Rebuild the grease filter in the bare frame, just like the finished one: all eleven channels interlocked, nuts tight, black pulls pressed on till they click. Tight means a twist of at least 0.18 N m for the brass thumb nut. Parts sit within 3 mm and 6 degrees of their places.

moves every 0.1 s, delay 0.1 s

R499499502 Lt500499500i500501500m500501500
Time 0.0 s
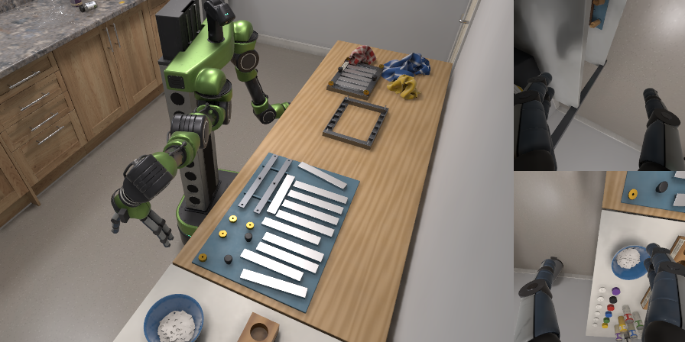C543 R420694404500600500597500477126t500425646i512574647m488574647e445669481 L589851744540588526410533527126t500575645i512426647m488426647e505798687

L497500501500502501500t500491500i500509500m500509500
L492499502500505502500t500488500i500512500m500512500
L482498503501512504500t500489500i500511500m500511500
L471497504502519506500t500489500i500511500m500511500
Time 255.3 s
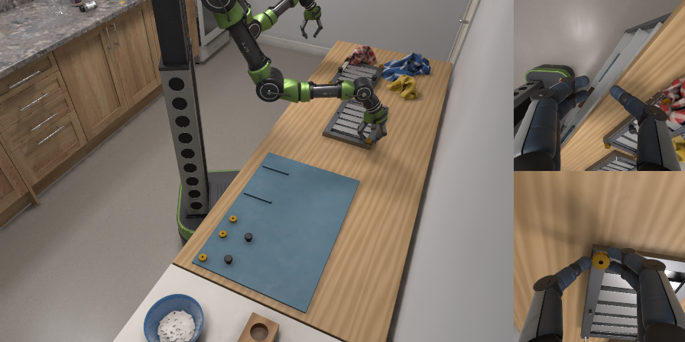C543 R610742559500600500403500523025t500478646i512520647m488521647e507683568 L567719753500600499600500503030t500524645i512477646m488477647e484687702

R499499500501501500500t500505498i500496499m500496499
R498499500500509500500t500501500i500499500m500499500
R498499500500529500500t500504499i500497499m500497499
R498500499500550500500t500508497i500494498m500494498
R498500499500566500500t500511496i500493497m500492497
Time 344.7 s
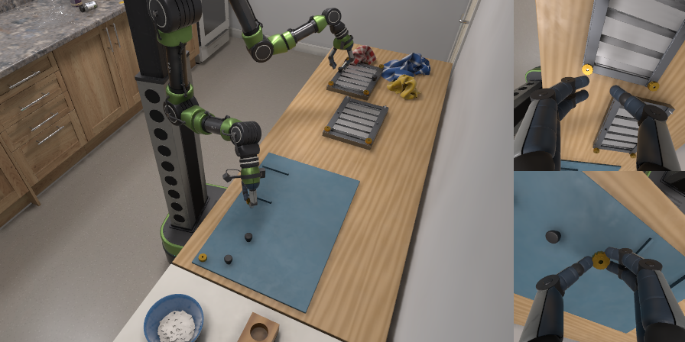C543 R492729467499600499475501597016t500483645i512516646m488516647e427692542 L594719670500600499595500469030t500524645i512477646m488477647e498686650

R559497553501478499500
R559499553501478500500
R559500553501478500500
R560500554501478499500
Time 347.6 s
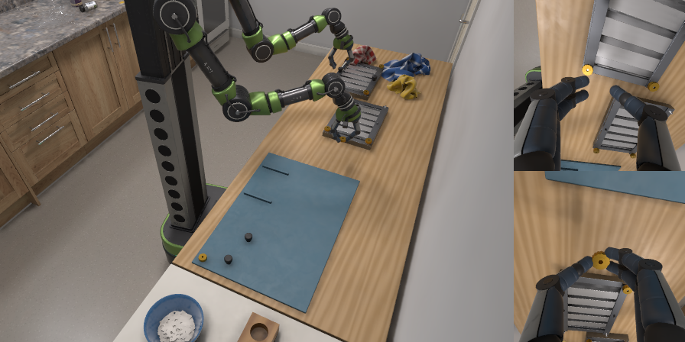C543 R579727544500600500402500522016t500483645i512516646m488516647e477683538 L594719671500600500595500470030t500524645i512477646m488477647e498687651

B509542539
B511550548
B511557554
B511559556
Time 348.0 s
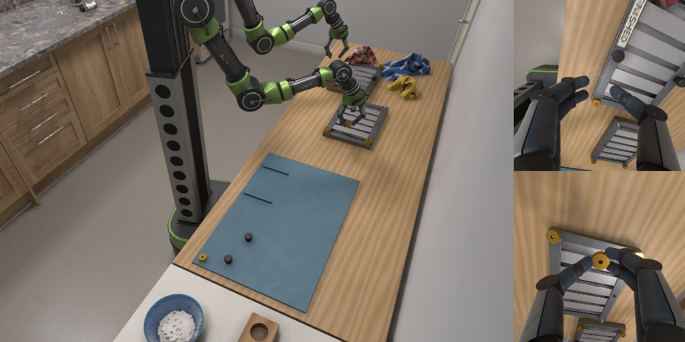C543 R591728575500600500401500511016t500483645i512516646m488516647e490683558 L592719702500600500598500480030t500524645i512477646m488477647e499686672

R496498499500500500500 B511558555
R496498498 B511553551
B509546544
B507536535
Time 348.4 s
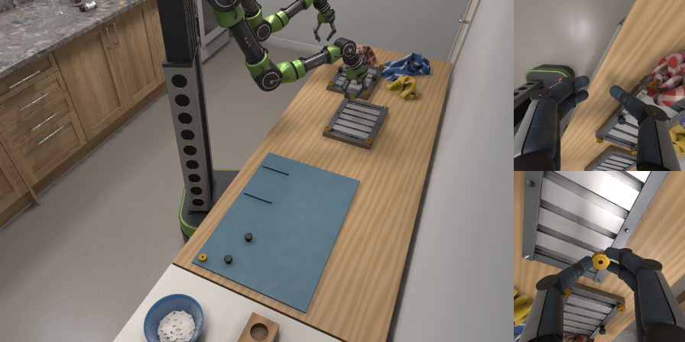C543 R602727624500600499400500495016t500483645i512516646m488516647e504684590 L583719749500600499600500496030t500524645i512477646m488477647e495687704

B505524524
R499499496 B503512512
hold
hold
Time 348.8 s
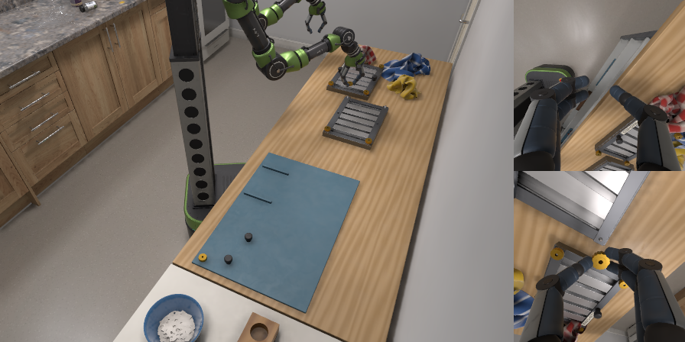C543 R604727647500600499401500488016t500483645i512516646m488516647e509684605 L575719771500600499600500503030t500524645i512477646m488477647e491687718

hold
hold
hold
hold
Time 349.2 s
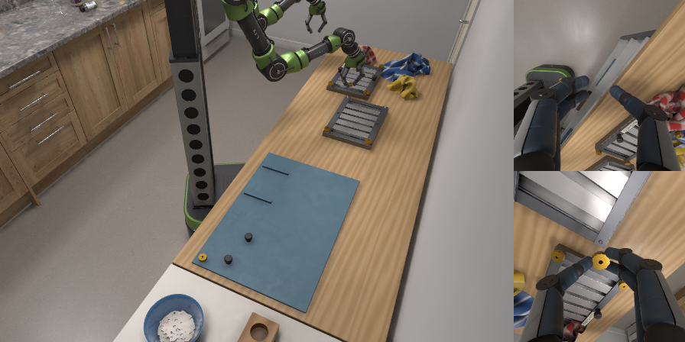C543 R604727645500600500401500488016t500483645i512516646m488516647e510683605 L575719769500600500600500503030t500524645i512477646m488477647e492686718

hold
hold
hold
hold
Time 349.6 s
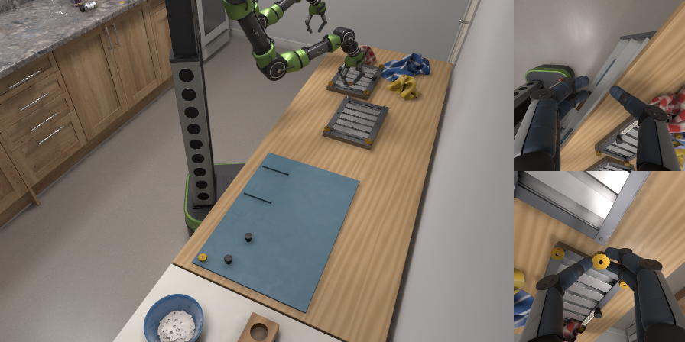C543 R604727646500600499401500488016t500483645i512516646m488516647e510683606 L576719770500600499600500503030t500524645i512477646m488477647e492686718

hold
hold
R498518494
R497534489
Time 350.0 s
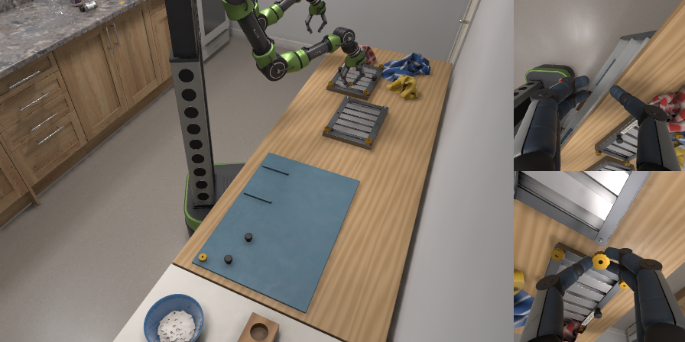C543 R604728646500600500401500488016t500483645i512516646m488516647e510683606 L576719770500600499600500503030t500524645i512477646m488477647e492686718

R497538488
R498529492501500499500
R499517496t500510497i500489496
R498510498
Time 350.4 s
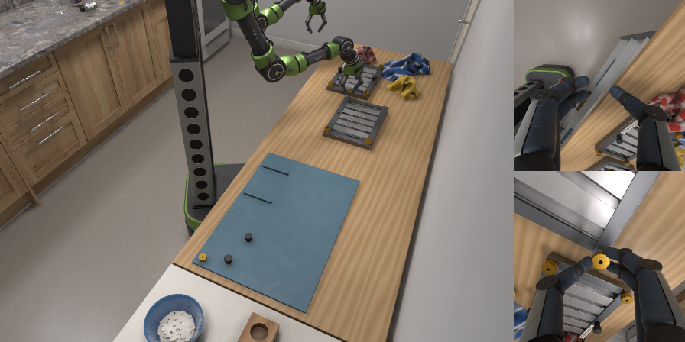C543 R604737643500600500401500488016t500483645i512516646m488516647e508684604 L576719770500600499600500503030t500524645i512477646m488477647e492686718

hold
R498502499
R498501500
R499500500
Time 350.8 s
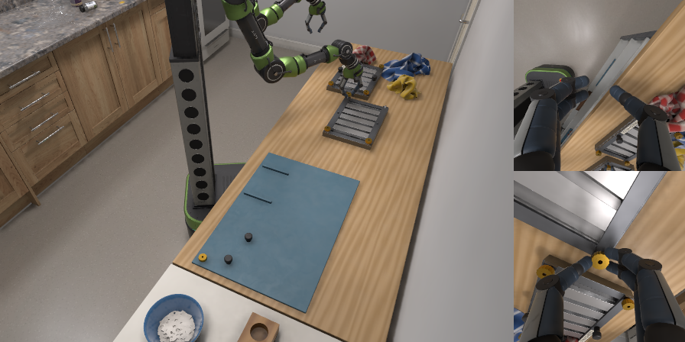C543 R604740643500600500401500488016t500482645i512516646m488515646e507685603 L575719770500600499600500503030t500524645i512477646m488477647e492686718

R500500500
R501500499
R500501499
R499502499
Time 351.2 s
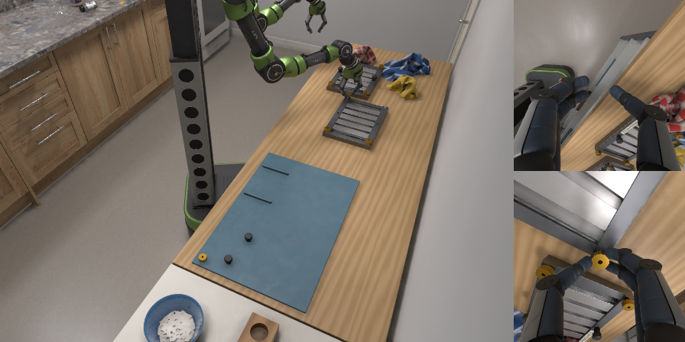C543 R604740643500600500401500488016t500482645i512516646m488515646e507685604 L576719770500600499600500503030t500524645i512477646m488477647e492686718

R499503499
R499503499
R499502499
hold
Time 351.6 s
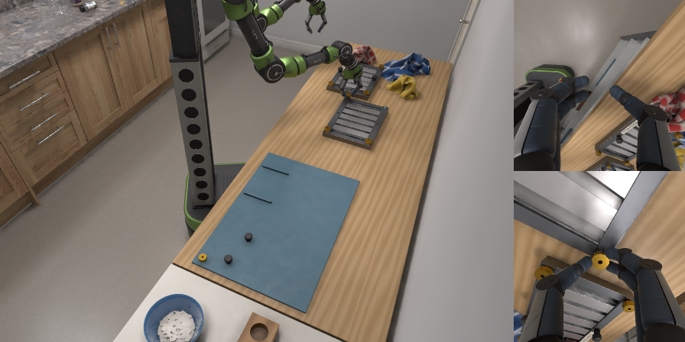C543 R604741643500600500401500488016t500482645i512516646m488515646e507685604 L575719770500600499600500503030t500524645i512477646m488477647e492686718

hold
R499499499500522500500
R500499499500545500500i500491497m500491497
R500498499500566500500t500510497i500492497
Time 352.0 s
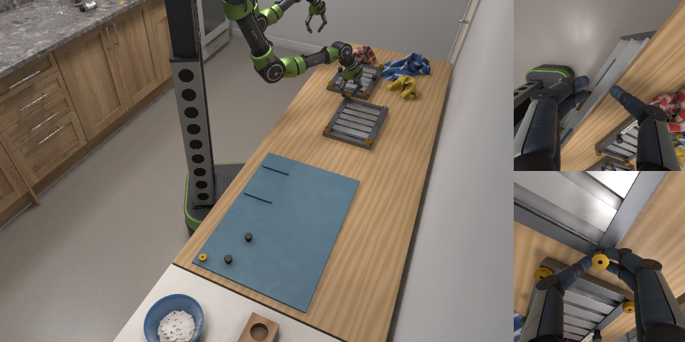C543 R603742643500600500400500491016t500482645i512515646m488515646e508685604 L575719770500600499600500503030t500524645i512477646m488477647e492686718

R500498499500575500500
R499498499500580499500
R499498498499582499500m500492497
R499498499499582499500
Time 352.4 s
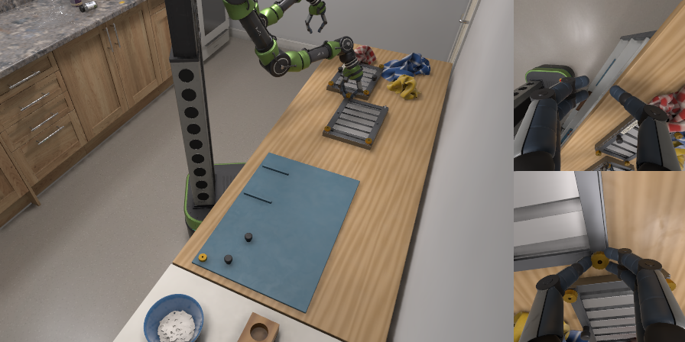C543 R603742643499600501420498559016t500482645i512515646m488515646e514680610 L576719770500600499600500503030t500524645i512477646m488477647e492686718

R499498499499582500500
R499498499499582501500
R498498499499581501500t500509497i500494498m500494498
R498498498499563501500t500504499i500498499m500498499
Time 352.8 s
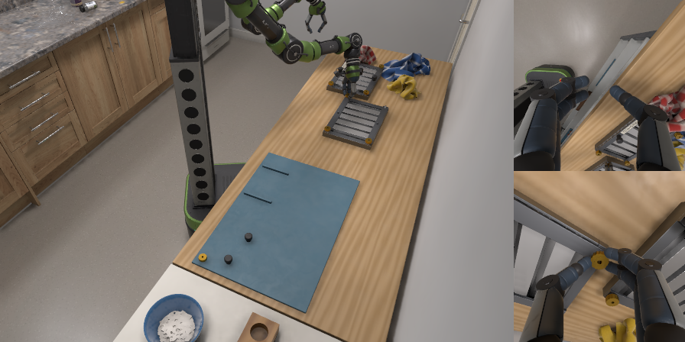C543 R603742643501600502494498600016t500482646i512515646m488514646e527669618 L575719769500600500600500503030t500524645i512477646m488477647e492686718

Rt500499500i500501500m500501500
R499498498499499501500t500499500i500502500m500502500
R499498499500463501500t500497500i500503500m500503500
R499499499500438501500t500497500i500504500m500504500
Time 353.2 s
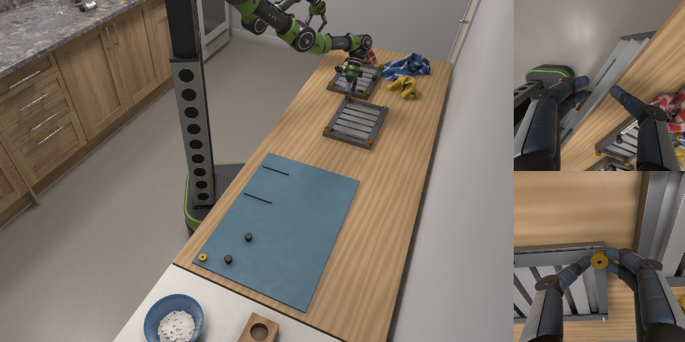C543 R603742643501600500543500590019t500480646i512516646m488516646e537660620 L576719770500600499600500503030t500524645i512477646m488477647e492687718

R498499498500425500500t500496499i500506500m500507500
R499499498499420500500t500497499
R499499498499418499500
R499498498499418499500t500500501
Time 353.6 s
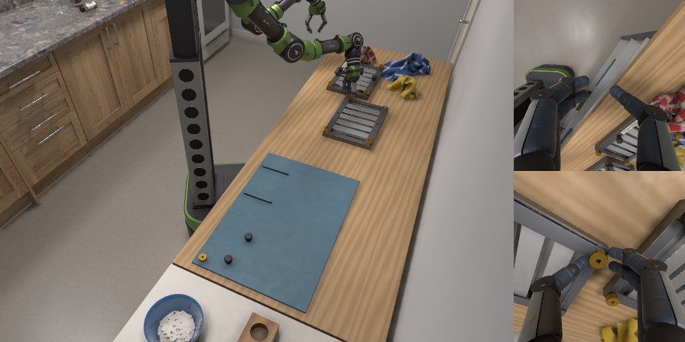C543 R604742643500600502474498597029t500475645i512522646m488521646e525672617 L575719770500600499600500503030t500524645i512477646m488477647e492687718

R499498498499418498500t500502500i500499500m500498500
R499498498500419498500t500501500i500499500m500499500
R500499499500421498500t500501500i500500501m500500501
R501499499501439497500t500505500i500496500m500496500
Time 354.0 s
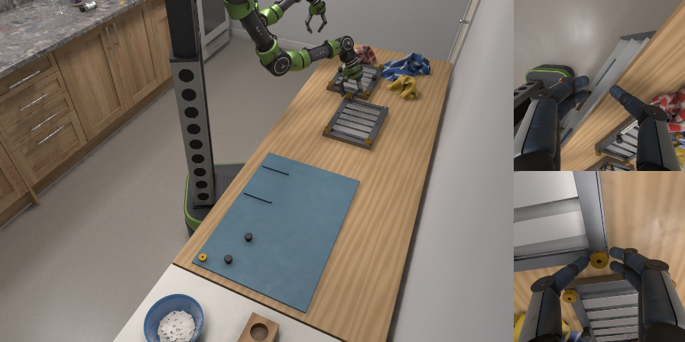C543 R603741643498600500409498542029t500476645i512522646m488522646e512682609 L576719770500600499600500503030t500524645i512477646m488477647e492686718

R502499499501463497500i500496500
R500499499501499498500t500502500i500499500m500499500
R499499499501533500500t500504499i500497499m500497499
R498499499501558500500t500502500i500499500m500499500
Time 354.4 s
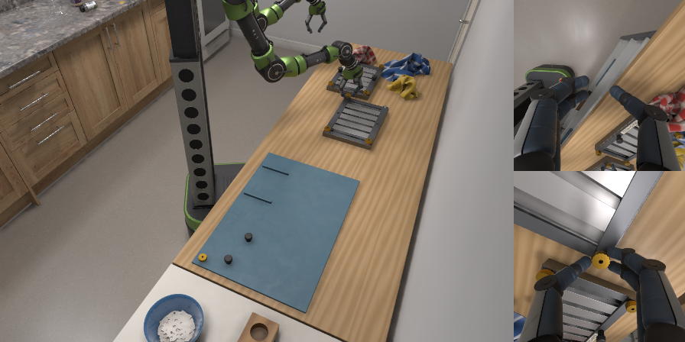C543 R604741643500600500400500493023t500480645i512520646m488519646e508684604 L575719770500600499600500503030t500524645i512477646m488477647e492686718

R499499498500573500500t500506498i500496499m500496499
R499499498499579499500t500510496i500494498m500493498
R500498498499581499500t500511496i500493498m500493498
R499498498499582499500
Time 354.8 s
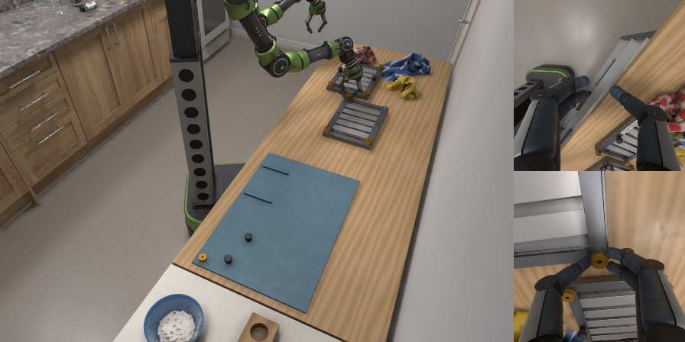C543 R603742643499600501417498556018t500481645i512517646m488516646e514681610 L576719770500600499600500503030t500524645i512477646m488477647e492686718

R498498498499582500500
R498498499499582500500
R498498499499582501500t500508498
R497497499498567501500t500504499i500498500m500498500
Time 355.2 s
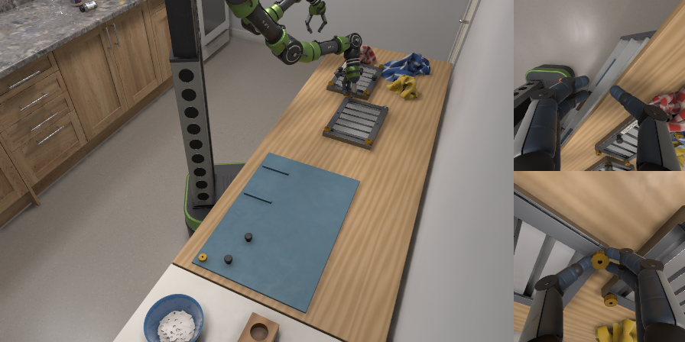C543 R604742643501600502490498599017t500482645i512517646m488515645e527670617 L575719769500600499600500503030t500524645i512477646m488477647e492687718

R498497499499544502500t500500499i500501500m500501500
R498497499499507502500t500499500i500502500m500502500
R499498499500470501500t500498500i500503500m500503500
R499498499500441500500t500498500i500504500m500504500
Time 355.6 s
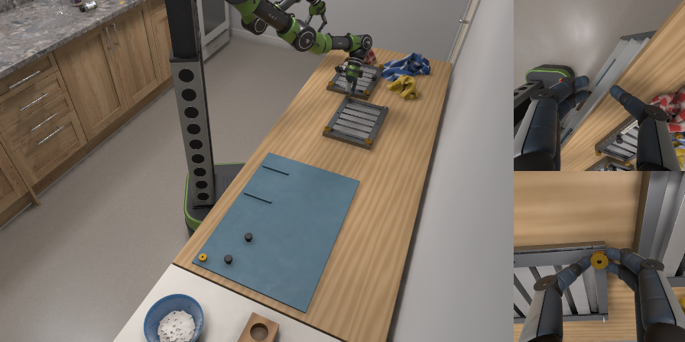C543 R604742643501600500544500590020t500480645i512518646m488516646e537659621 L576719770500600499600500503030t500524645i512477646m488477647e492687718

R498499498500426500500i500503500
R498498498499420500500t500499499
R498499498499419499500t500500499
R499499498499418499500m500501500
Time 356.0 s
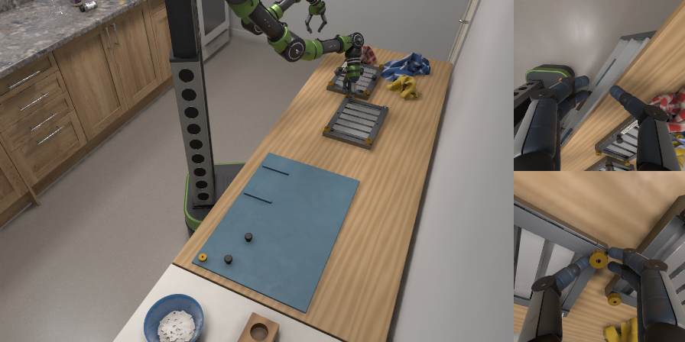C543 R604742643500600501478499598026t500477645i512521646m488519646e525671617 L575719770500600499600500503030t500524645i512477646m488477647e492687718

R500499498499418499500t500499501i500501501m500501501
R500498498500419498500t500500501
R500498499500420498500t500503500i500497500m500498500
R500498499501434497500t500502500i500497500m500497500
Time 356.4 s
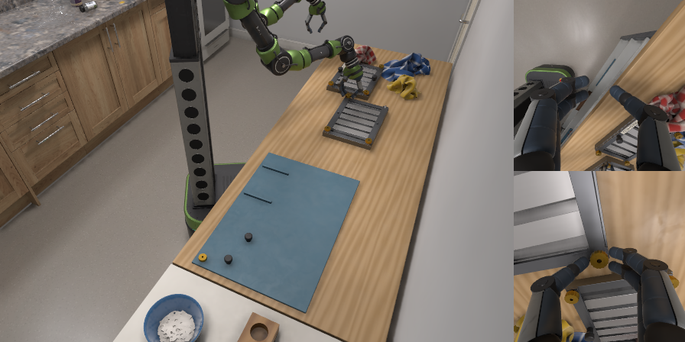C543 R603742643498600500411498546028t500476645i512522646m488520646e513681609 L576719770500600499600500503030t500524645i512477646m488477647e492686718

R501499499501457497500t500504500i500496500
R501499499501492498500t500503500i500498500
R500500498501527499500t500507498i500495499m500495499
R499500499501554500500t500510496i500492497m500492497
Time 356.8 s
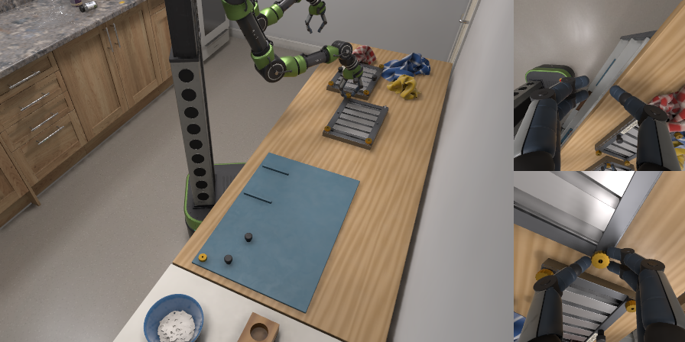C543 R604741643500600500400500495021t500480645i512519647m488518646e508684605 L575719770500600499600500503030t500524645i512477646m488477647e492686718

R499500498500570500500
R499499498500578500500t500509497i500494498m500492498
R499499498499581499500
R498498499499582499500
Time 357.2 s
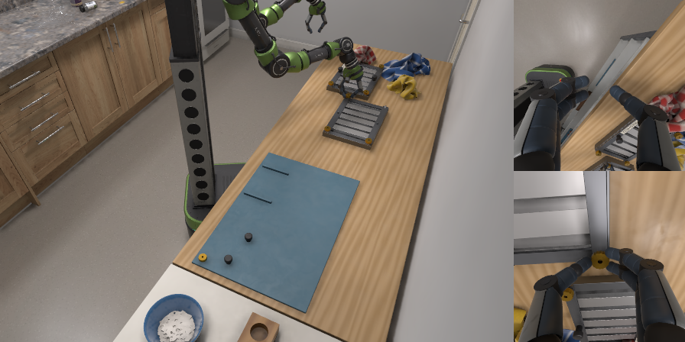C543 R604742643499600501415498552018t500481644i512517646m488516646e513681609 L576719770500600499600500503030t500524645i512477646m488477647e492686718

R498499499498583500500
R498499499499583500500
R498498499499582501500
R497498498499571501500t500505499i500497500m500497499
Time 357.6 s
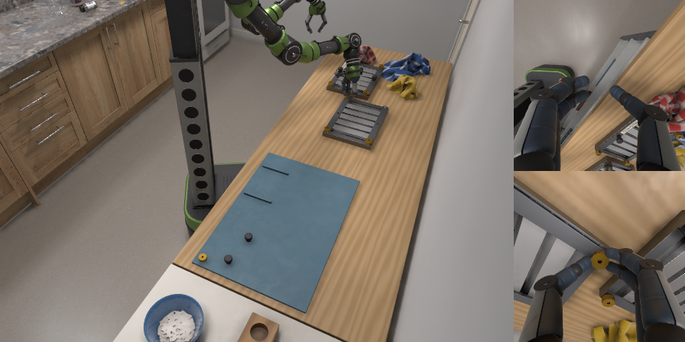C543 R604742643501600502485498599018t500481644i512516646m488515646e526670617 L575719769500600500600500503030t500524645i512477646m488477647e492686718

R497498499499549502500t500501500i500499500m500500499
R498498498499516502500t500499500i500502500m500502500
R499499499500477501500t500498500i500503500m500503500
R499499499500447500500t500497500i500504500m500504501
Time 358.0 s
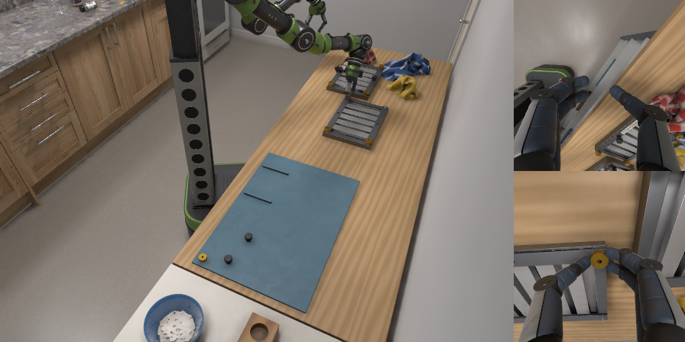C543 R603742643501600500544500590020t500479645i512517646m488517646e537659620 L576719770500600499600500503030t500524645i512477646m488477647e492687718

R498499499500428500500m500503500
R498498498499421500500t500499499
R498498497499419499500i500502500m500503500
R499498498499418499500t500500501i500502500m500503500
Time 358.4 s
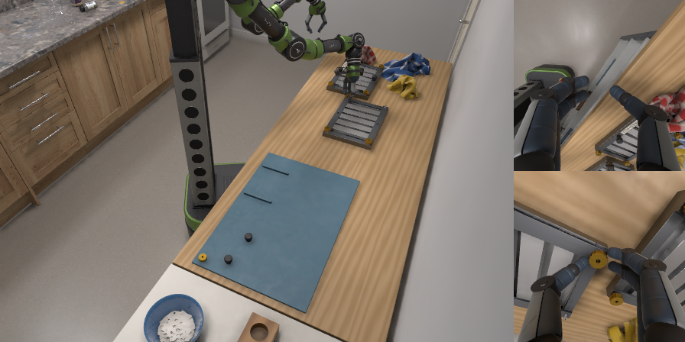C543 R604742643500600502482498598026t500476645i512520646m488520646e526670617 L575719770500600499600500503030t500524645i512477646m488477647e492687718

R500499498499418498500t500500501i500502500
R500499498499419498500t500499500i500500501m500499500
R500499499500420498500t500503499i500497500m500496500
R500498499500430498500t500501500i500499500m500499500
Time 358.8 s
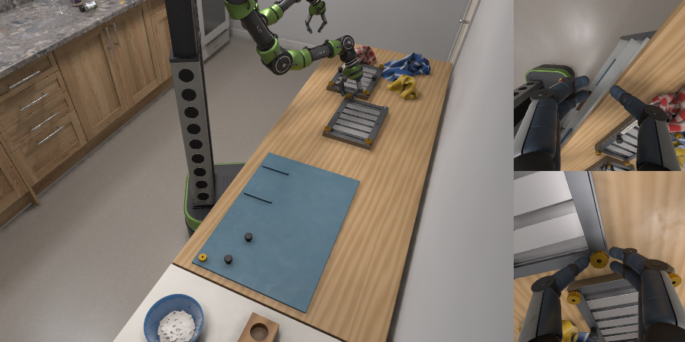C543 R603742643498600500413498550029t500476645i512522646m488522646e513681610 L576719770500600499600500503030t500524645i512477646m488477647e492686718

R501498499501452497500t500506499i500497499m500498499
Rt500499501i500499500m500500501
Rt500502499i500497499m500497499
Rt500499501i500501501m500501501
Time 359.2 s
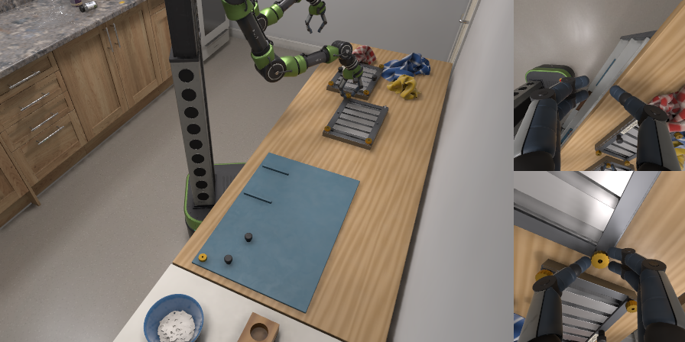C543 R604741643500600499400500491023t500480645i512520646m488520646e508684604 L575719770500600499600500503030t500524645i512477646m488477647e492686718

R499499500501499500500m500501500
Rt500499501
R499499499
hold
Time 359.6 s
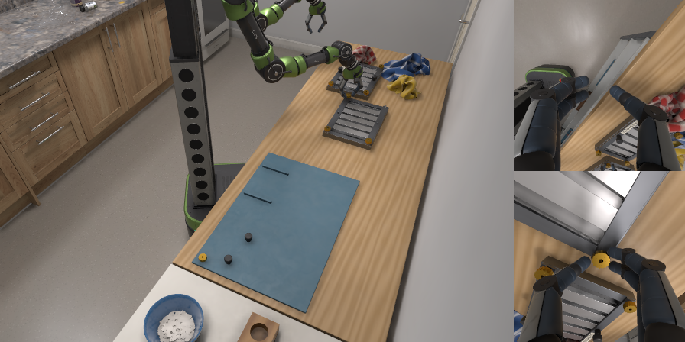C543 R604741643500600500401500488025t500478645i512520647m488520646e508685604 L576719770500600499600500503030t500524645i512477646m488477647e492686718

Rt500501500i500498500
Rt500505499i500496499m500497500
R499500499500509500500t500501500i500499500m500499500
R498500499500530500500t500504499i500496499m500497499
R498500499500553501500t500506498i500494498m500495498
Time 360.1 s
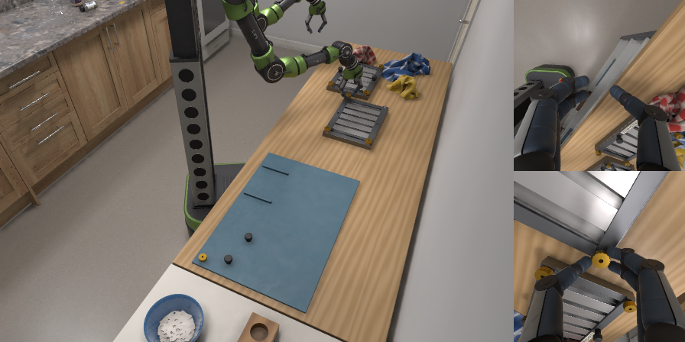C543 R604741643500600500401500490021t500481645i512519647m488519646e508685604 L575719770500600499600500503030t500524645i512477646m488477647e492686718

R499499499500569500500t500505498i500496498m500496499
R500499498500577500500t500506498i500497499
R499499498499580499500t500506498i500497499m500498500
R499498498499582499500t500507497i500496499m500497499
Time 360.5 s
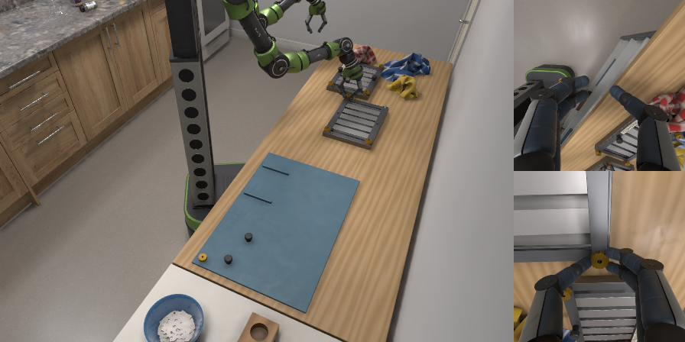C543 R604742643499600501413498549018t500481645i512517646m488516645e513681609 L576719770500600499600500503030t500524645i512477646m488477647e492686718

R498498499498582500500t500508497i500494498
R498498499498582500500
R498498499499582501500t500509497m500497499
R498498499499575501500t500506498i500497499m500498499
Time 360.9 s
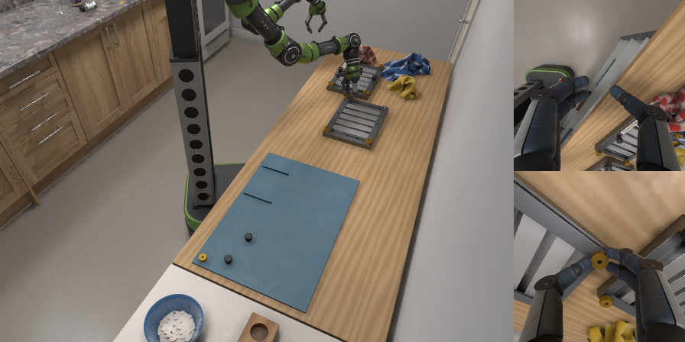C543 R603742643501600501492499600017t500481644i512516646m488515645e529668618 L576719769500600500600500503030t500524645i512477646m488477647e492686718

R498497498499554501500t500501500i500499500m500499500
R498497499499524501500t500499500i500501500m500502500
R498498499500484501500t500498500i500503500m500503500
R499498499500452501500t500497500i500504500m500504500
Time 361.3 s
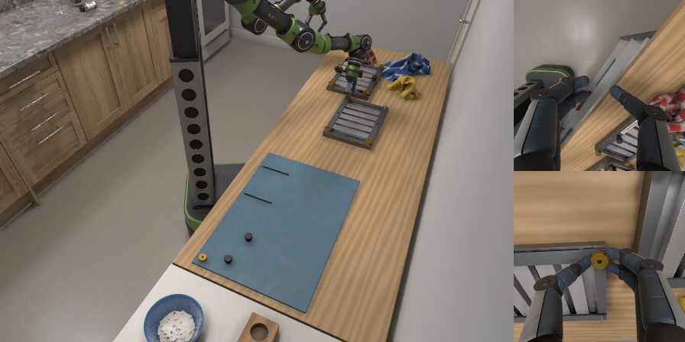C543 R603742643501600500544500590019t500480645i512517646m488515645e537660620 L576719770500600499600500503030t500524645i512477646m488477647e492687718

R498499499500431501500
R499498498499422500500
R499499498499419499500t500500499
R499499498499418499500
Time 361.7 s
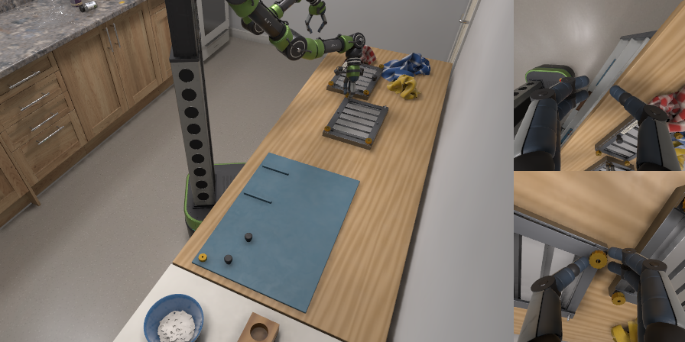C543 R604742643500600501487499599026t500477645i512521646m488519645e527670618 L575719770500600499600500503030t500524645i512477646m488477647e492687718

R499499498499418499500t500500501i500502500m500502500
R499499498499418498500t500498501i500501500m500502501
R500498498500420498500t500502500i500498500m500500501
R500498499501426498500t500504500i500496500m500498501
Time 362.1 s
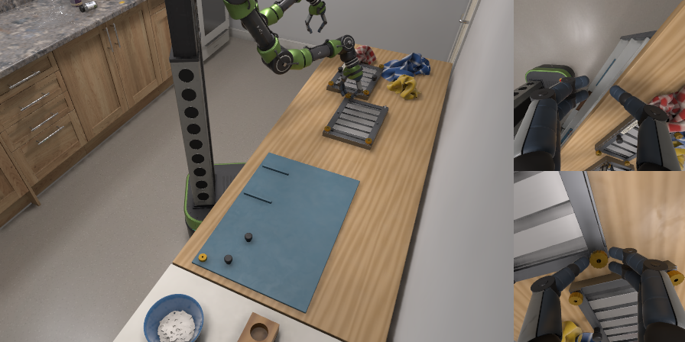C543 R603742643498600500415498553028t500476645i512522646m488520645e514680610 L576719770500600499600500503030t500524645i512477646m488477647e492686718

R501498499501448498500i500496501m500497501
R501499499501476498500t500504501
R500500499501514498500t500501500i500500499m500499500
R499500499501544499500t500504498i500497498m500497498
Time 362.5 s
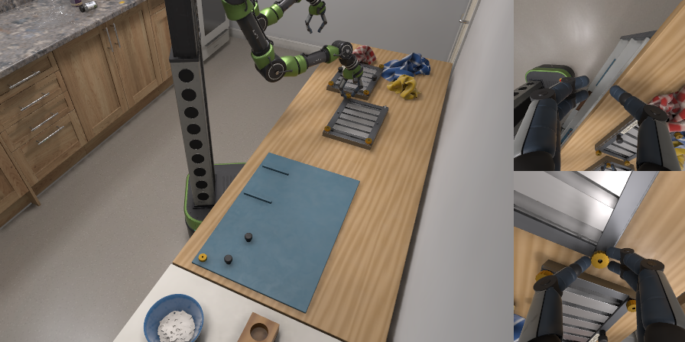C543 R604741643499600499400499493022t500480645i512519647m488519647e508684604 L575719770500600499600500503030t500524645i512477646m488477647e492686718

R499500499501565500500t500506497i500495498m500495498
R499499498500575500500
R499498498499580499500t500507498i500496499m500496499
R499498498499582499500t500507498
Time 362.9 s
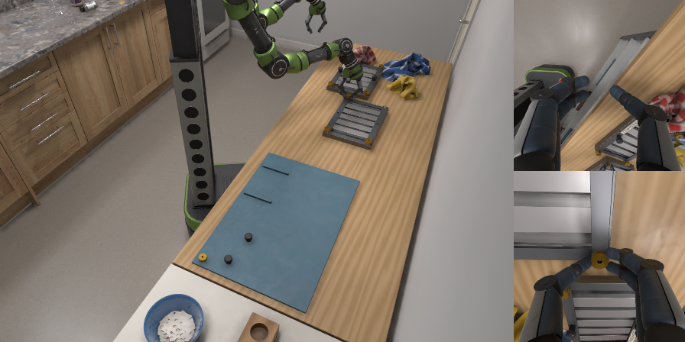C543 R604742643499600501411498545018t500481644i512516645m488516645e512682609 L576719770500600499600500503030t500524645i512477646m488477647e492686718

R498498498499582499500t500509497i500494498m500495498
R498498498499582500500m500495499
R498498499499582501500
R498497499499578502500t500507498i500496499m500497499
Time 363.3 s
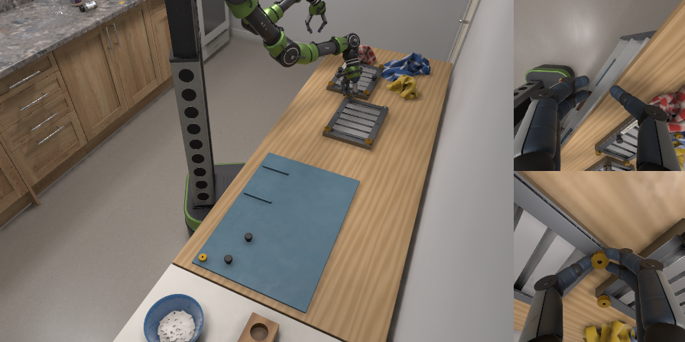C543 R604742643501600502477498597017t500481644i512516645m488515645e524672616 L576719770500600499600500503030t500524645i512477646m488477647e492687718

R497497499499559502500t500502500i500499500m500499500
R498497499499531502500t500499500i500501500m500501500
R498498499499491501500t500498500i500503500m500503500
R498498499500457501500t500497500i500504500m500504500
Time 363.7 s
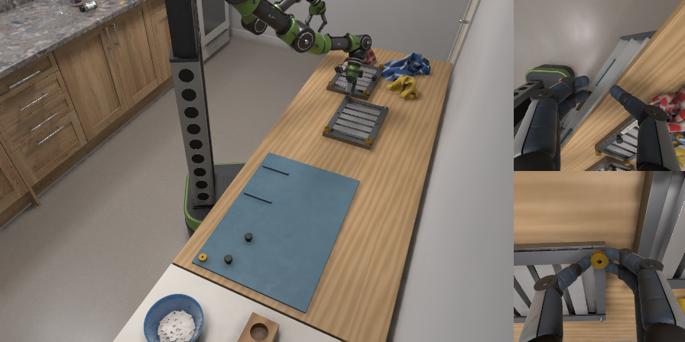C543 R603742643501600500544500590019t500480645i512516645m488515646e537659621 L576719770500600499600500503030t500524645i512477646m488477647e492687718

R498498499500434500500
R498498498500423500500
R499499498499420499500t500500499
R499499498499418499500
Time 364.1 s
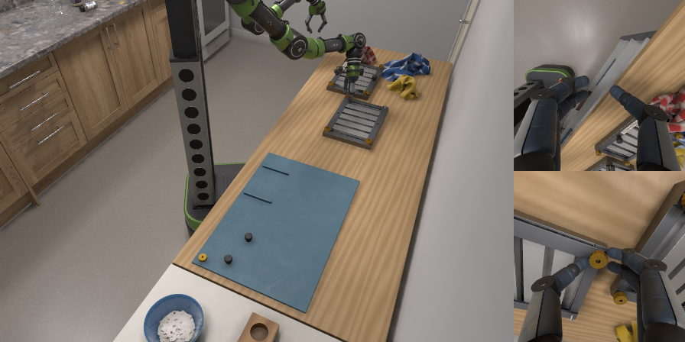C543 R604742643500600502491498600025t500477645i512520645m488519646e528669618 L575719770500600499600500503030t500524645i512477646m488477647e492687718

R500499498499418499500i500502500m500503500
R500499498499418498500t500502501i500501501m500502501
R500499498500419498500t500501500i500500501m500499500
R500499499500423498500t500500501m500499501
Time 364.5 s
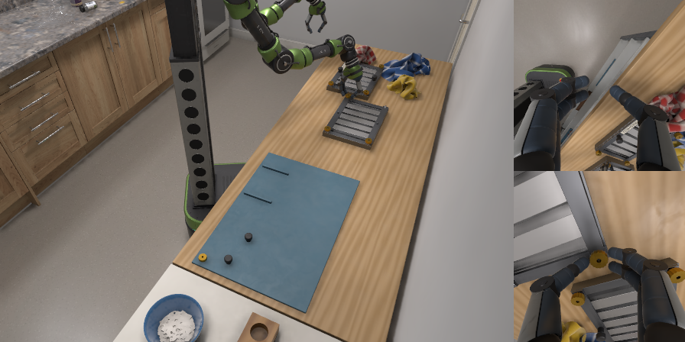C543 R604742643498600500418498557027t500477644i512521646m488521646e514680611 L576719770500600499600500503030t500524645i512477646m488477647e492686718

R501498499501443497500t500501500m500500501
R501498499501469497500t500503500i500498500m500499500
R500499499501507498500t500507498i500495498m500495498
R499500499501539500500t500501500i500498500m500497499
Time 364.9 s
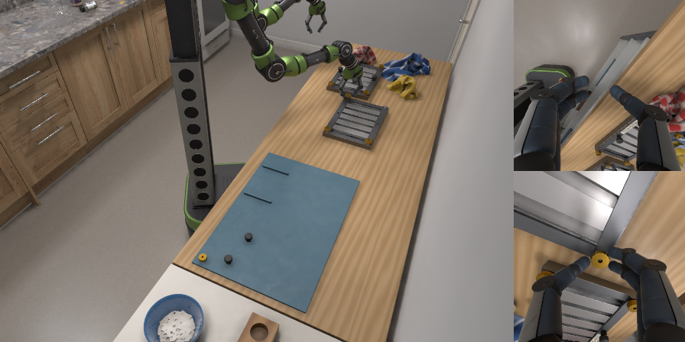C543 R604741643500600499400500493025t500478645i512520646m488520647e508684604 L575719770500600499600500503030t500524645i512477646m488477647e492686718

R498500499501562500500t500500501i500499500m500499500
R499499498500574500500t500504499i500497500m500497500
R499499498499579499500t500509497i500494498m500494498
R500498498499582499500t500510496i500494498m500494498
